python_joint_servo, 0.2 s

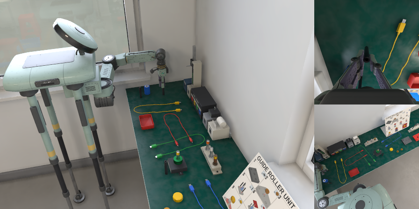R joints -85 99 84 98 -100 -95 -14, 648 300 104, 0 0 -100, 0 -100 0, 14. Torso joints 612. Base. Camera 322 -1508 1175, 12 82 -56, 98 -19 -6
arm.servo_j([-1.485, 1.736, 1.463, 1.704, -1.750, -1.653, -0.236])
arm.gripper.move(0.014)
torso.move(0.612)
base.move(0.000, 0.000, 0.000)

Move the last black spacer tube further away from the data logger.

arm.servo_j([-1.510, 1.742, 1.464, 1.602, -1.745, -1.670, -0.111])
arm.gripper.move(0.009)
